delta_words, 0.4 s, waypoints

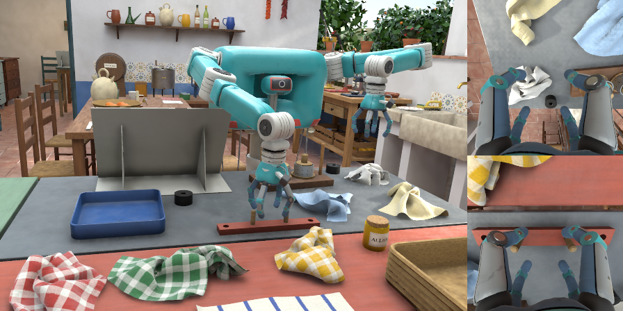R 109 395 949, -1 100 0, -86 -1 52, 71, tips 0 -43 123, 42 0 123, 0 42 123, -42 0 123. L 467 254 1307, 1 100 0, -51 0 -86, 79, tips 0 47 123, 46 0 123, 0 -46 123, -47 0 124. Base. Camera 452, 1 26 96, 100 -4 0

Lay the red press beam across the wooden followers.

R right 2 down 32 tipaway 0 close 1t500501500i499500500m500500500r500500500 L right 0 open 1t500500500i500500500m500500500r500500500 B500500500
